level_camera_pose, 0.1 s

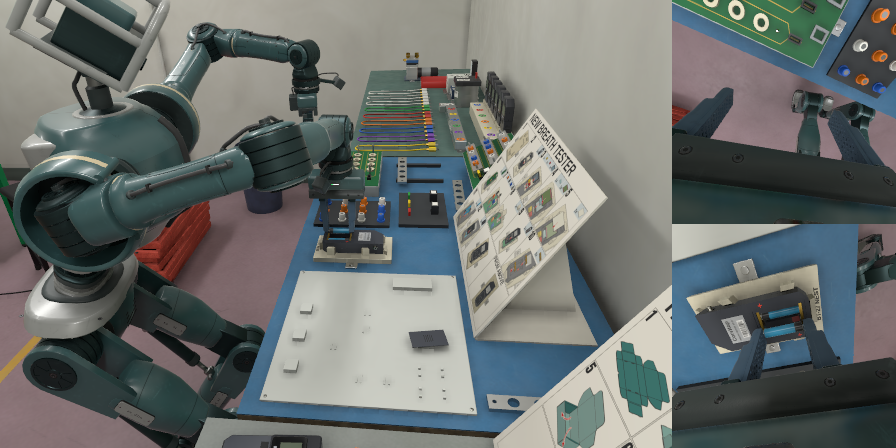R -17 511 911, 0 100 0, -99 0 12, 44. L -86 421 1221, 0 100 0, 6 0 -100, 110. Base. Camera 567, -2 49 87, 100 5 0
R496628478500600500401500512044 L478605555500600500506500400110 B500500500

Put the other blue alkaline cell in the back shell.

R496628477500600500401500512041
